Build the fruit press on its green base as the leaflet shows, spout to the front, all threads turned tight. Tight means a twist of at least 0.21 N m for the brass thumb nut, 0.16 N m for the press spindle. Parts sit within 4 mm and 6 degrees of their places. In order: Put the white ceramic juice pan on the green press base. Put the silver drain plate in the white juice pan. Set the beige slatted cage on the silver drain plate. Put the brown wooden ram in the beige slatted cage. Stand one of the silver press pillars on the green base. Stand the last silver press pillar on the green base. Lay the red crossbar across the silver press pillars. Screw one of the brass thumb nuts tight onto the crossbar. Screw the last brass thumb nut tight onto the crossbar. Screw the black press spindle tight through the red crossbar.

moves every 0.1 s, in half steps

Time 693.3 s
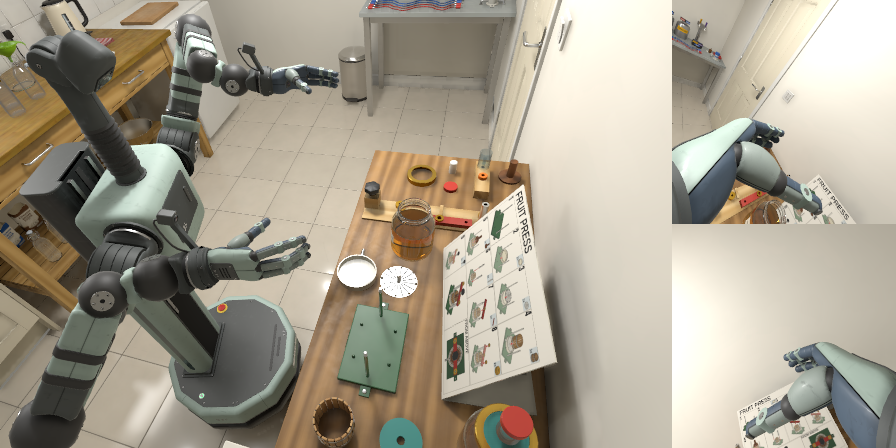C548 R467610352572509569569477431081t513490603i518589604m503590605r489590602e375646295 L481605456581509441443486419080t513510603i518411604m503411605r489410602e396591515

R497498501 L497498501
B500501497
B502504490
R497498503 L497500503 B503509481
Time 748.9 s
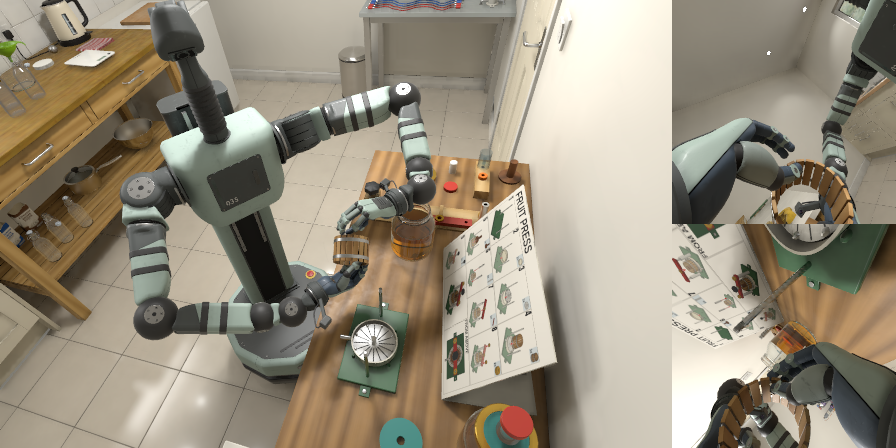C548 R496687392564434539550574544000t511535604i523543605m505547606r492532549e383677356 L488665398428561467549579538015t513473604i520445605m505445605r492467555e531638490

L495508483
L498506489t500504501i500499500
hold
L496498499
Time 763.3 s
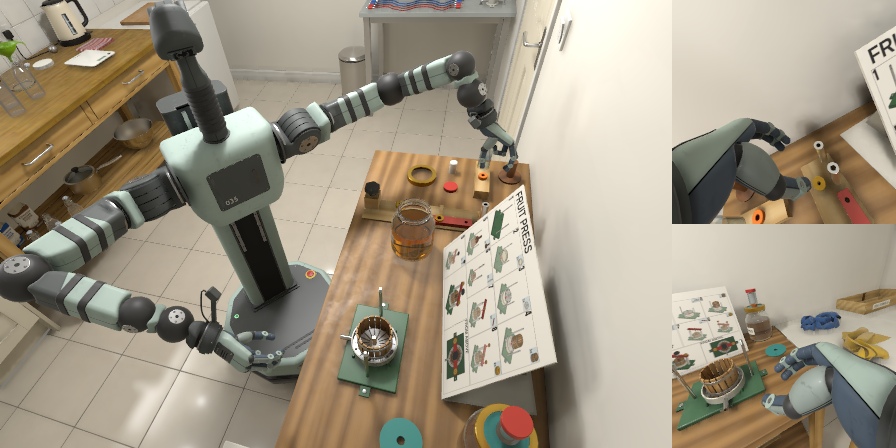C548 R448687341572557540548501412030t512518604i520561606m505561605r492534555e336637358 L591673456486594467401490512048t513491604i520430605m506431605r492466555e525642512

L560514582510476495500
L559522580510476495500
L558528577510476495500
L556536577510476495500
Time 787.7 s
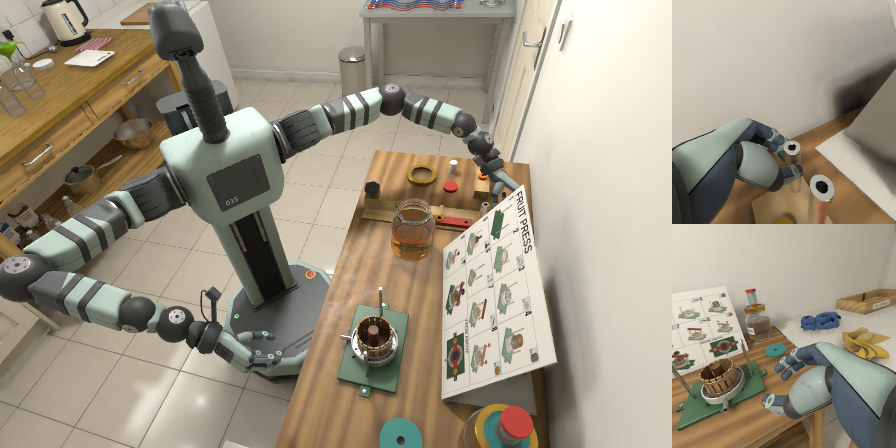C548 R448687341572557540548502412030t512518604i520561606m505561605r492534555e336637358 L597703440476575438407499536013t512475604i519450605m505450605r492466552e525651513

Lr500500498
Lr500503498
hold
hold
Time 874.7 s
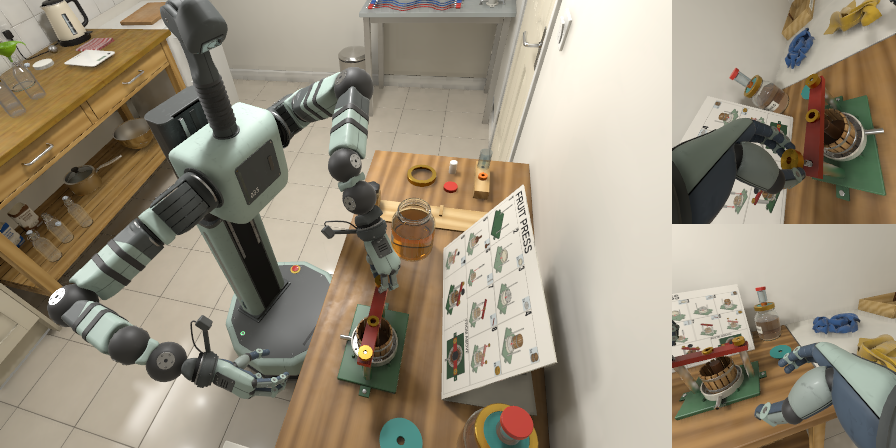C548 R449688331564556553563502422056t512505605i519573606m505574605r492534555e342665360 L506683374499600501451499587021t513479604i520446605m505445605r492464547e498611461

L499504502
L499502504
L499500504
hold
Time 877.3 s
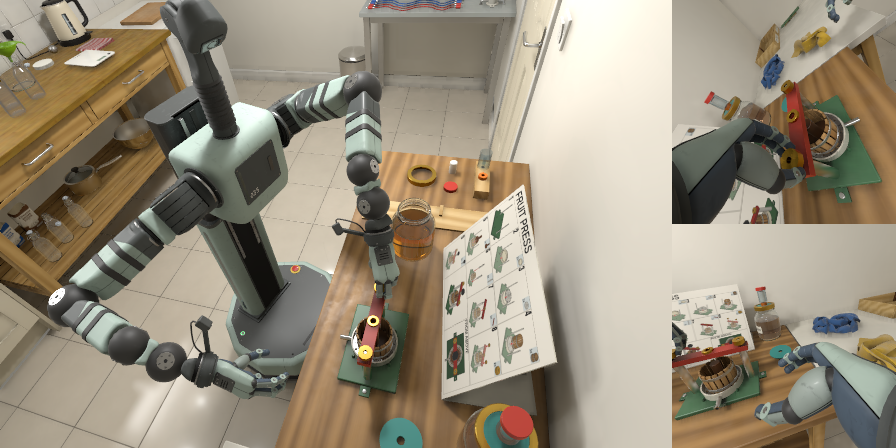C548 R449688331564556553563502422056t512505605i519573606m505574605r492534555e342665360 L505688374498600501484499599021t513479604i520446605m505444605r492464547e503615464

L499500504500534500500
L501500504500534500500
L501500504500530500500
L499500504500524500500
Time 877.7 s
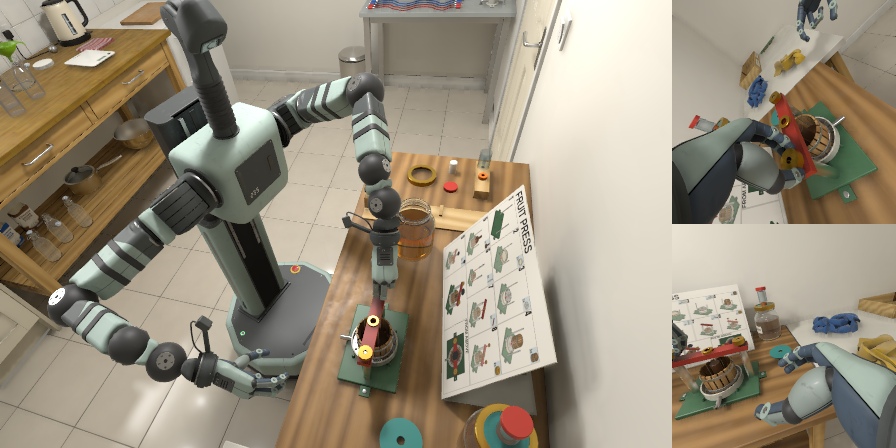C548 R449688331564556553563502422056t512505605i519573606m505574605r492534555e342665360 L505688374499600501508499600021t513479604i520446605m506444605r492464547e505617465

L501500504500516500500
L499500504500510500500
hold
hold
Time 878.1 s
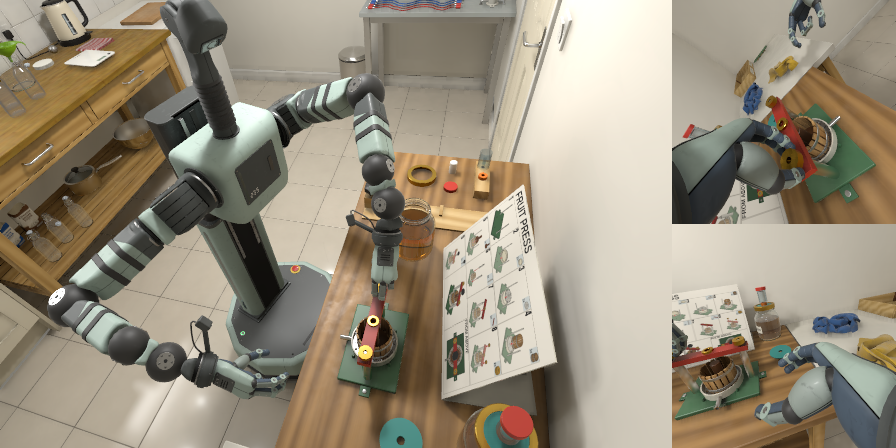C548 R449688331564556553563502422056t512505605i519573606m505574605r492534555e342665360 L505688374499600501514499599021t512479604i520446605m506444605r492464547e505617465

L501500496500494500500t500492499i499505499m500504499
L505498487499486497500t500499500i500501500m500501500e495510485
L517498481499482497500t500499500i500499500m500499500
L528500474498482499500t500498499i500498500m500497500
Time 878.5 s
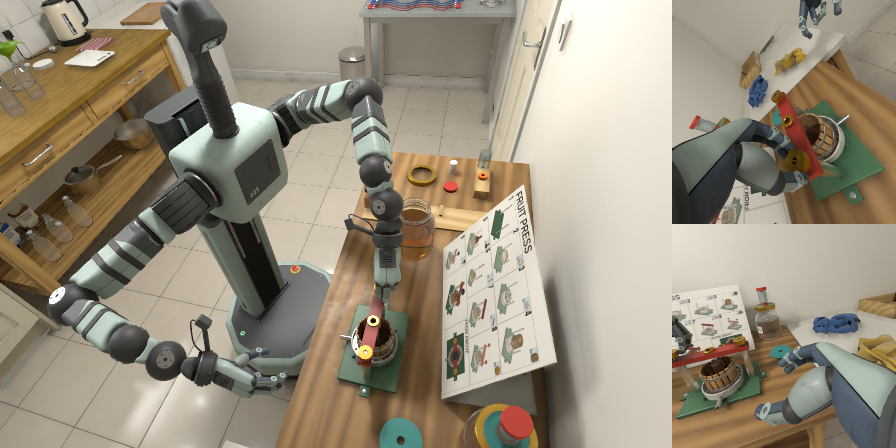C548 R449687332564556553563501422056t512505605i519573606m505574605r492534555e342665360 L508688371500600501504499600028t513486605i520446605m506445605r492464547e504619463

L520500467498482499500t499496499i500497500
L502500463500482500500t500495499m500497500
L483496471500482500500t502498499i500495500m500495500
L467496484498484499500t503501500i500492500m500494500r500501503
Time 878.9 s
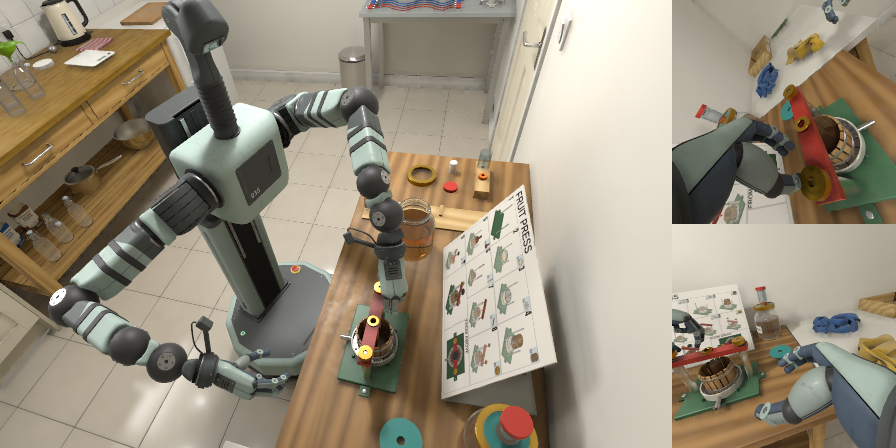C548 R449688331564556553563502422056t512505605i519573606m505574605r492534555e342665360 L509689364500600501491499600029t508483604i520442605m506440605r492464547e501620457

L463496504498484499500t505502500r500502505
L466498520500482500500t508505501m499497500r500502507
L481500536500482500500t508510502
L499502544500482500500t505514502r500500504
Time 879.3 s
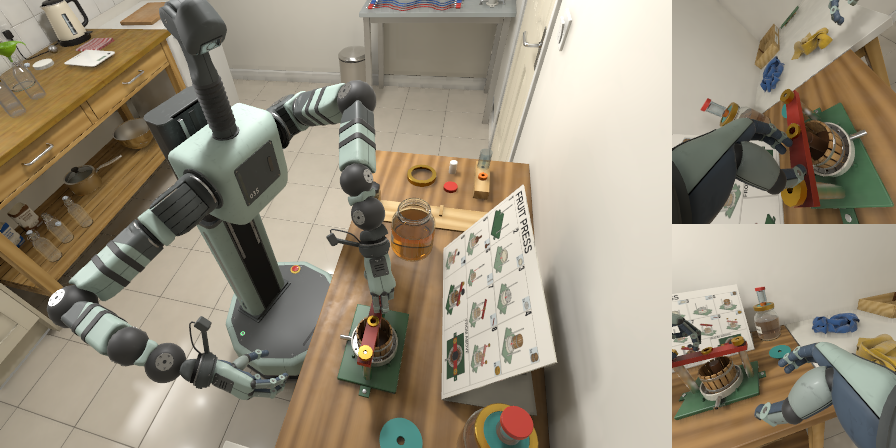C548 R448688331564556553563502422056t512505605i519573606m505574605r492534555e342665360 L503689368500600501479499598032t517481604i520436605m505436605r492467554e500617458

L523500538500482500500t500514501
L536500523500482500500t498509500
L537498502498482499500t496502500
L530498487500482500500t496496500
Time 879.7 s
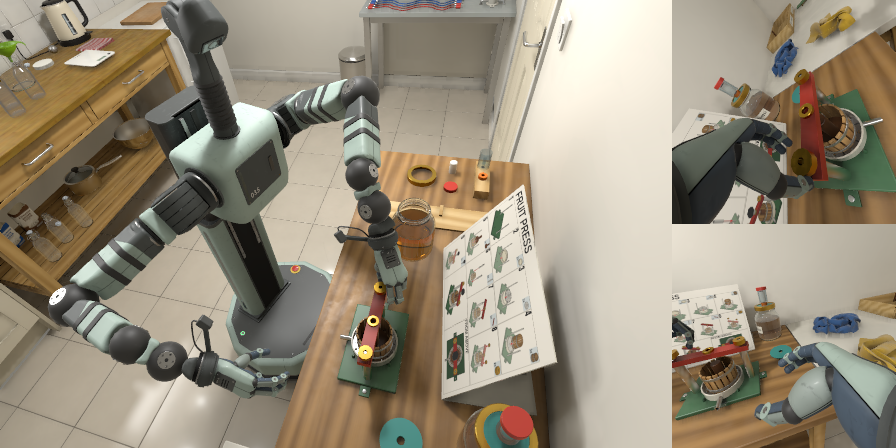C548 R449688332564556553563502422056t512505605i519573606m505574605r492534555e342665360 L510689372500600500467500594043t516492604i520436605m505436605r492466555e502616461

L517498476500484500500t497493500
L502498469498484499500t498492500
L486498472498482499500t501490500
L471498481500482500500t505490500
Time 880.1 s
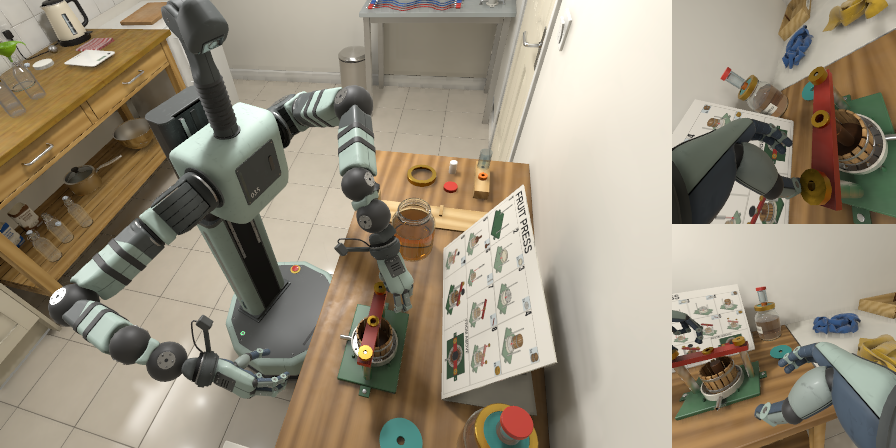C548 R449688332564556553563502422056t512505605i519573606m505574605r492534555e342665360 L512689365500600500453499589035t505484604i520436605m505436605r492466555e497618455

L460498499500484500500t508493500
L460500518500484500500t510500501
L475502536500482500500t508507502e507494511
L497502545500482500500t505511502
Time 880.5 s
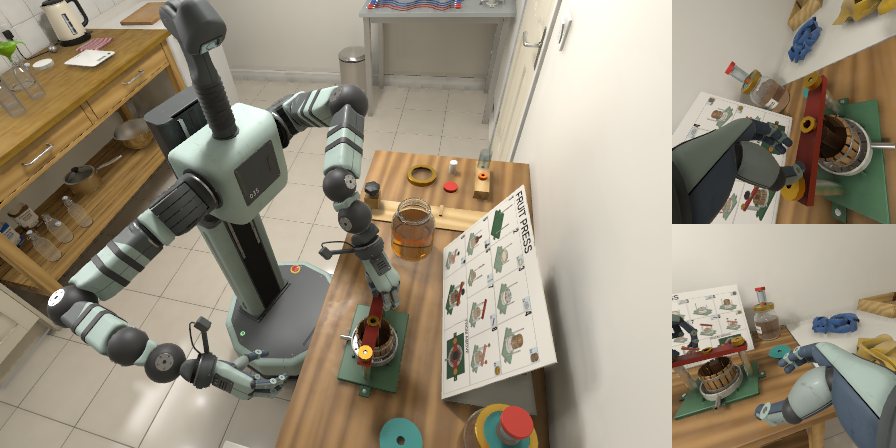C548 R448688331564556553563502422056t512505605i519573606m505574605r492534555e342665360 L505689368500600500443500582027t518476604i520436605m505436605r492466555e495616454

L520502541500482500500t500512502
L534502531500482500500t496511501
L542502513500482500500t492508500
L540500495500482500500t491501500
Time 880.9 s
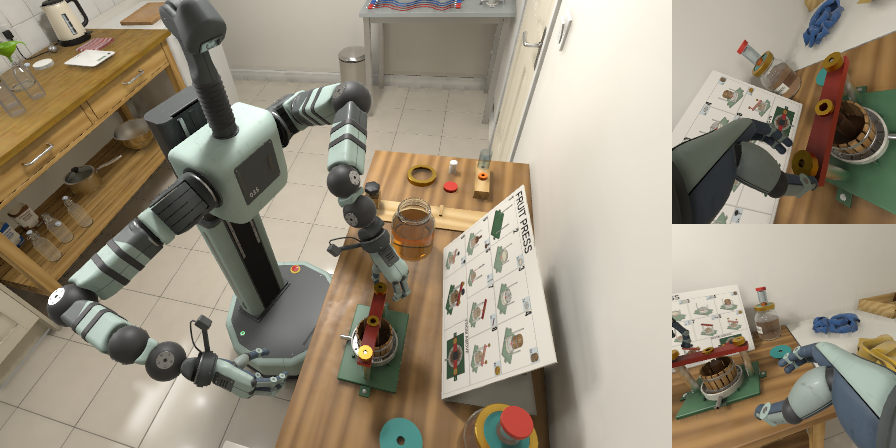C548 R449688332564556553563502422056t512505605i519573606m505574605r492534555e342665360 L510689373499600500434499575045t519494605i520436605m505436605r492466555e497616456

L527500478500484500500t493495500
L507498468498484499500t495490500
L485498471499482497500t500488500
L469498479500482500500t506488500
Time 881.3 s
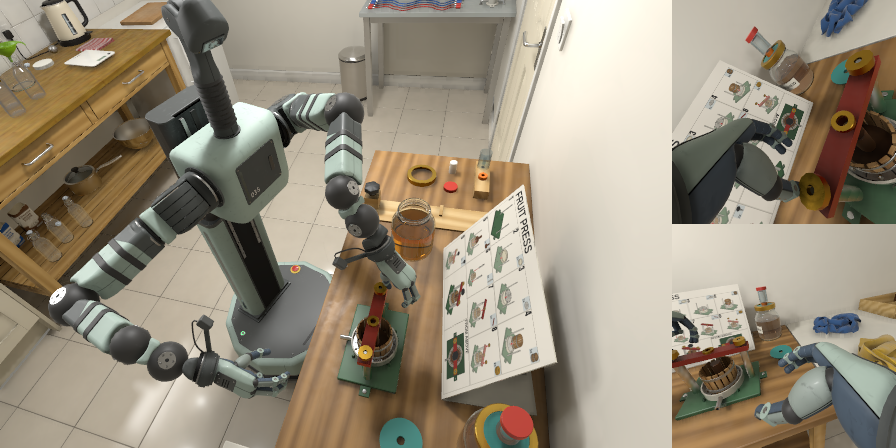C548 R449688332564556553563502422056t512505605i519573606m505574605r492534555e342665360 L514689368500600501423500564036t501485603i520436605m505436605r492466555e492619449

L459500496500484500500t511492500
L457502515500484500500t512499501
L465502532500482500500t511508502
L476504545500484500500t507516503
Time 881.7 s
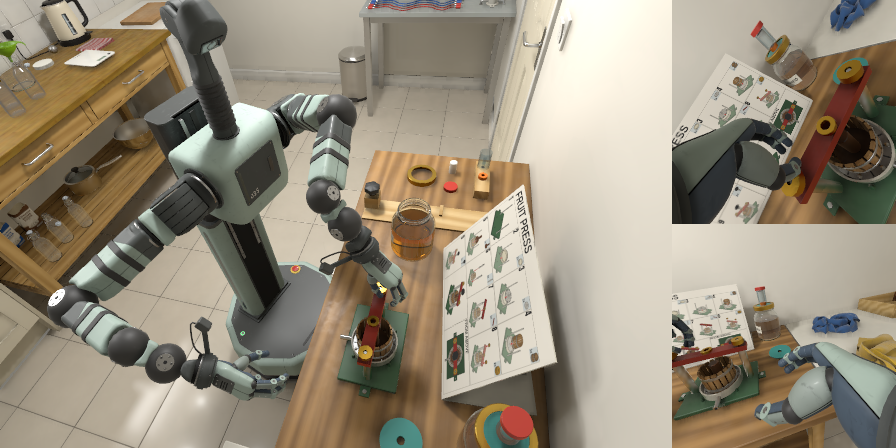C548 R449688331564556553563502422056t512505605i519573606m505574605r492534555e342665360 L507689369500600500416500554022t519470601i520436605m505436605r492466555e488618447

L487504542500486500500t501520504
L495502528500490500500t496518503
L498500512t495509501
L499500504500498500500t495500500
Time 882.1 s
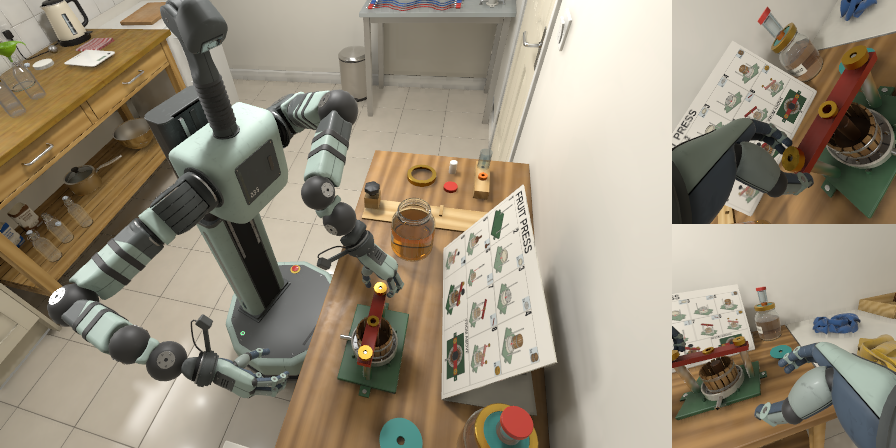C548 R449688332564556553563502422056t512505605i519573606m505574605r492534555e342665360 L506689374500600500413500549041t516490605i520436605m505436605r492466555e489617448

Lt496496500
hold
Lt499497500
L507498498502500501500
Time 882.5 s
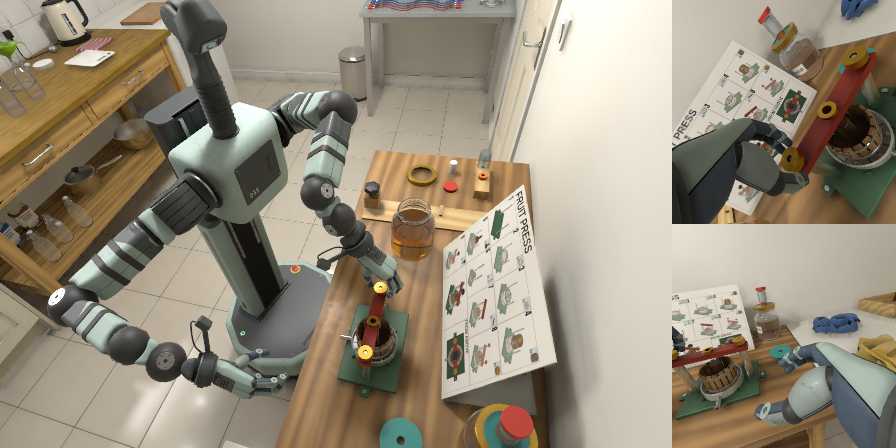C548 R449688331564556553563502422056t512505605i519573606m505574605r492534555e342665360 L506689374500600500413500549037t513486605i520436605m505436605r492466555e489617448

L515498495
L521500501
L530500512
L538500507t499494499
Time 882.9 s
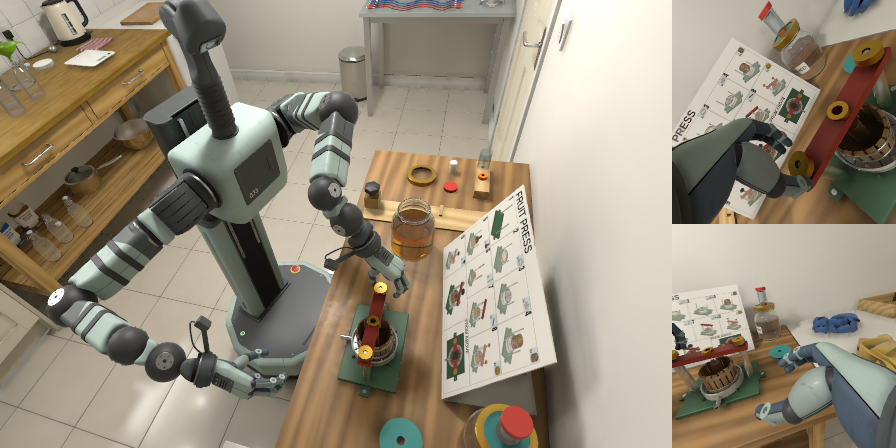C548 R448688331564556553563502422056t512505605i519573606m505574605r492534555e342665360 L510689374499600501413499549044t513492605i520436605m505436605r492466555e489617448

L539500492t498491499
L524500474t501488499
L506500466t504488499
L482498466t506491499
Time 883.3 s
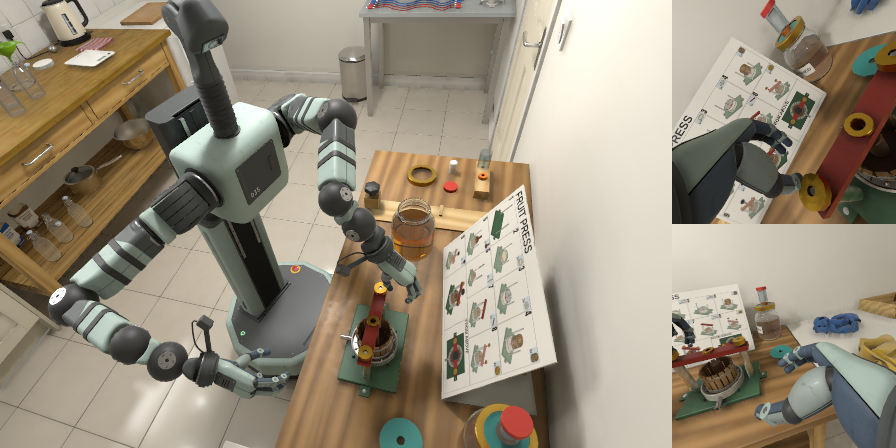C548 R449688331564556553563502422056t512505605i519573606m505574605r492534555e342665360 L515689369499600501413499549032t508481603i520436605m505436605r492466555e487621445

L466500477t507496500
L461500497t506501501
L465500515t505505502
L479500531t502507501
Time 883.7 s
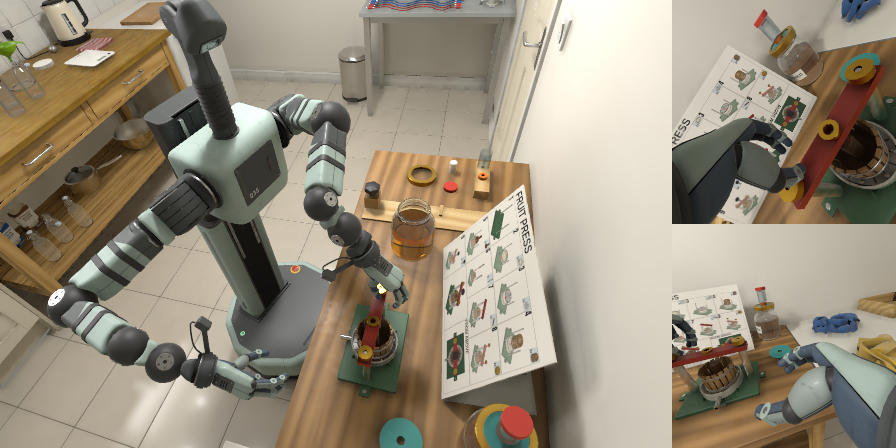C548 R449688331564556553563502422056t512505605i519573606m505574605r492534555e342665360 L508689368499600501413499549029t517478604i520436605m505436605r492466555e484620443

L494500540t499508501e526490522
L512500538t496508501
L529500531t493507501
L538498513
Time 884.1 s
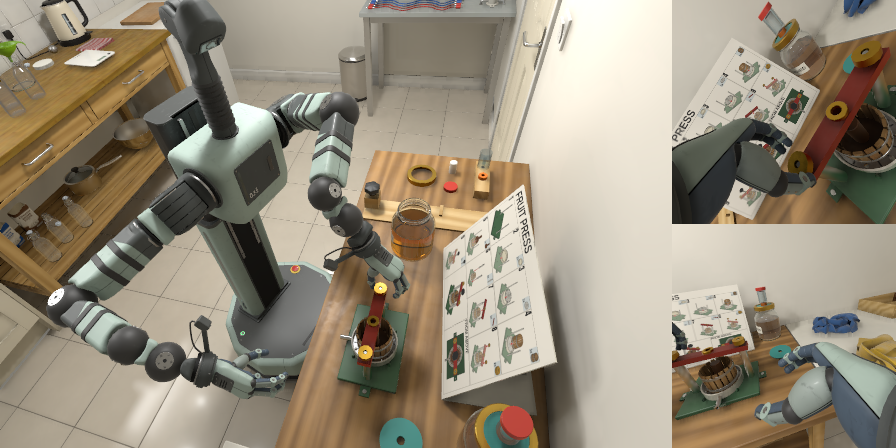C548 R449688332564556553563501422056t512505605i519573606m505574605r492534555e342665360 L510690374499600501413499549044t518493605i520436605m505436605r492466555e490618448

L540500495t492496500
L528500476t493490499
L511500463t498486499
L487498464t503486500
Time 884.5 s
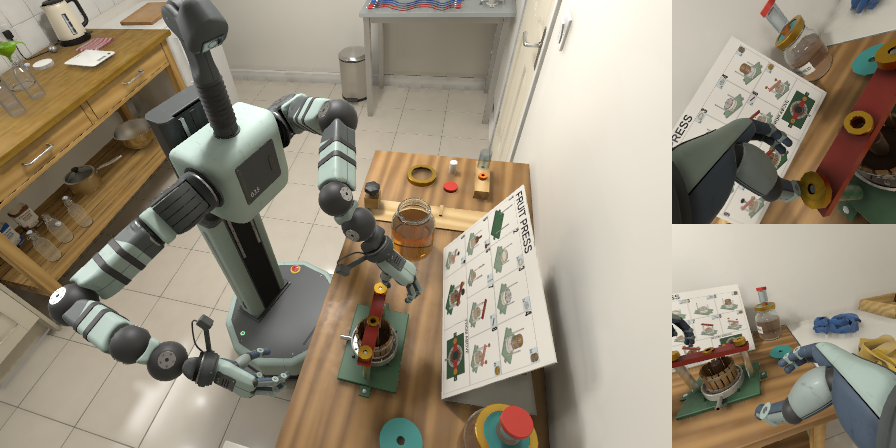C548 R449688332564556553563502422056t512505605i519573606m505574605r492534555e342665360 L515690369499600501413499549037t504486603i520436605m505436605r492466555e488621445

L469500474t508490500
L458500494t509497501
L459502513t509503501
L472502531t506508502
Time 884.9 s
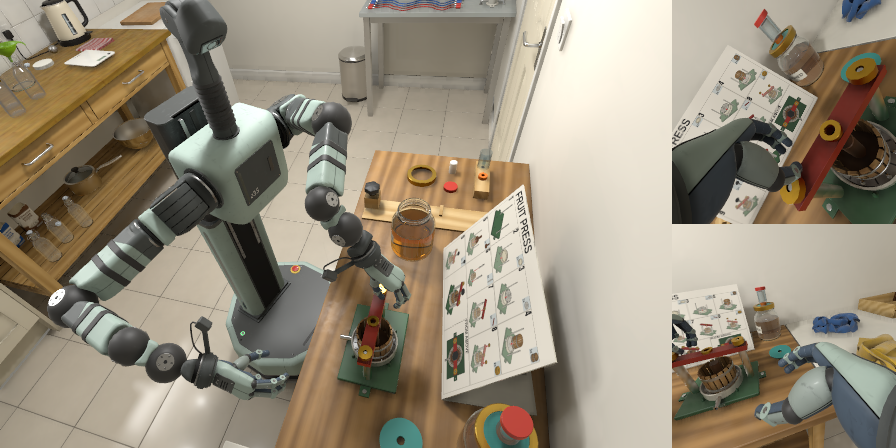C548 R449688331564556553563502422056t512505605i519573606m505574605r492534555e342665360 L508690368500600501413499549023t516472602i520436605m505436605r492466555e485621443

L490502541t502512502
L509502541t497517503
L520502539t493522504
L518502540t488524504
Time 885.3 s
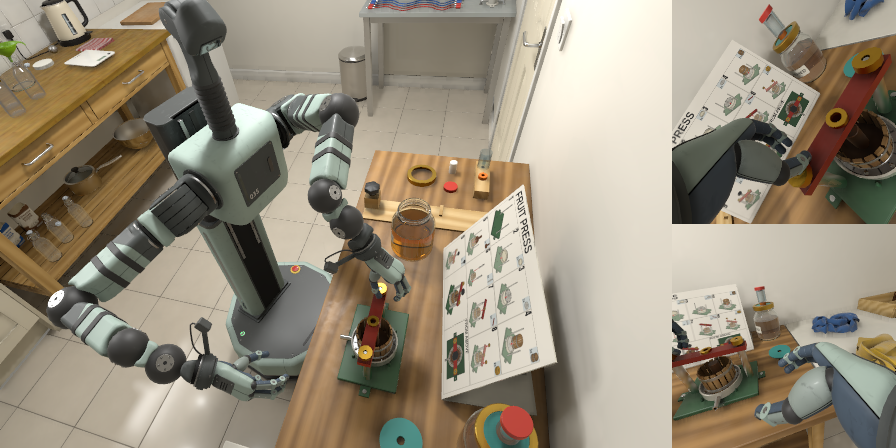C548 R449688331564556553563502422056t512505605i519573606m505574605r492534555e342665360 L510689372499600500413499549024t533473601i520436605m505436605r492466555e489618448

L507504541t482525503
L485504524t476527503
L466504507t471529503
L465506505t468531501
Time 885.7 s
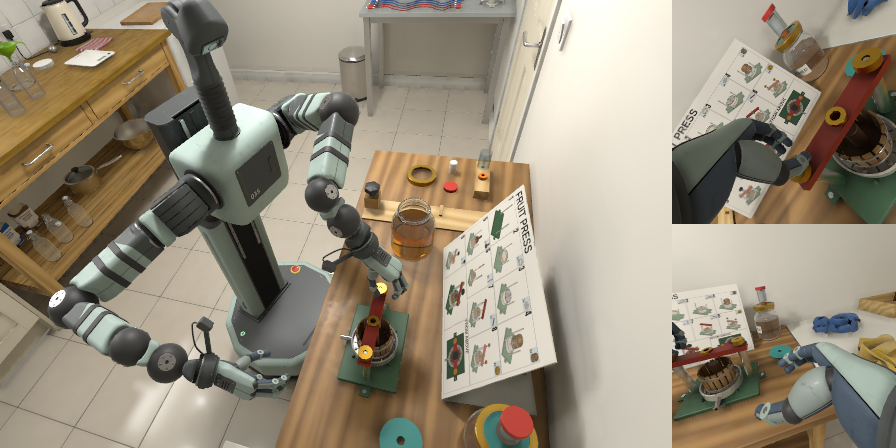C548 R450688331564556553563502422056t512505605i519573606m505574605r492534555e342665360 L508689372499600499412500547023t528472602i520436605m505436605r492466555e489617448

Lt470534500
Lt471538498
Lt471539497
Lt469538495
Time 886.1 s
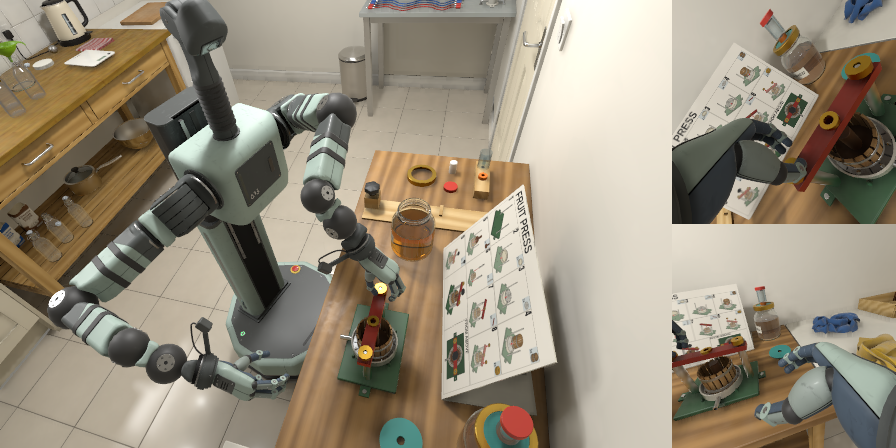C548 R449688331564556553563502422056t512505605i519573606m505574605r492534555e342665360 L506688371499600499412500548025t521474603i520436605m505436605r492466555e487617447

Lt470536495e510518497
Lt472534495e516526497
Lt477523494e516526497
L503500484t509491502
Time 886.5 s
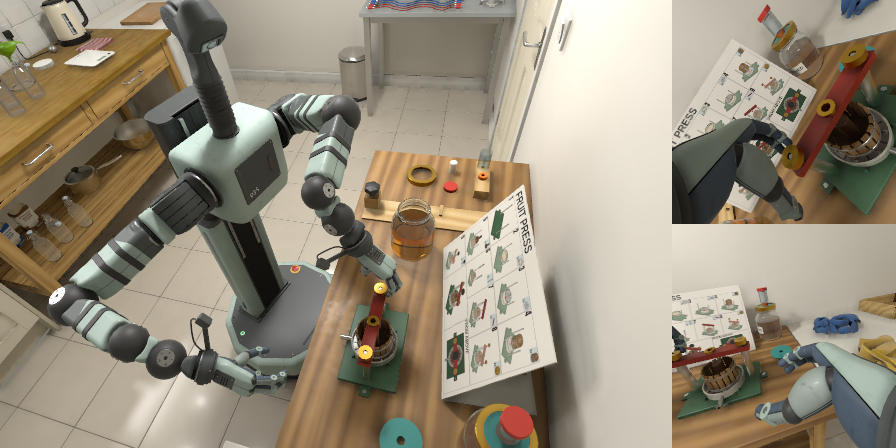C548 R449687332564556553563501422056t512505605i519573606m505574605r492534555e342665360 L505689375499600500412499548056t494505600i520436605m505436605r492466555e490620448

L509502444t517483505
L507500443t517483504
L500496475t509489501
L496494511
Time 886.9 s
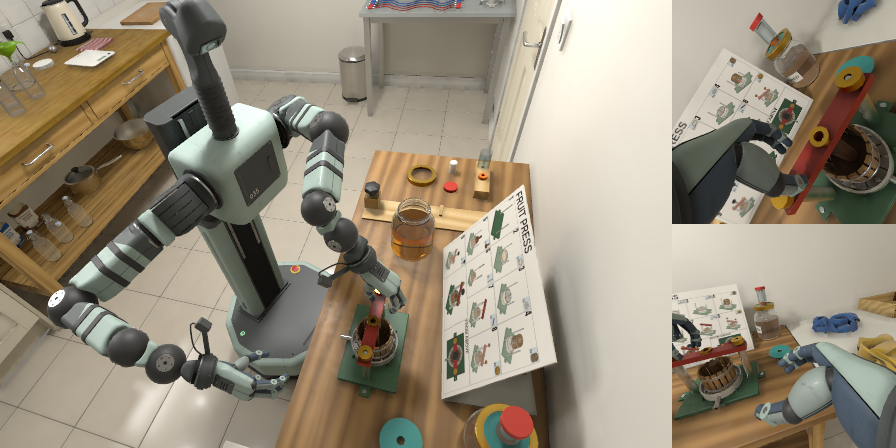C548 R449688331564556553563502422056t512505605i519573606m505574605r492534555e342665360 L506690365499600501413499549037t512486605i520436605m505436605r492466555e483625441

L490496535
L492498542
L496500541
L500500530
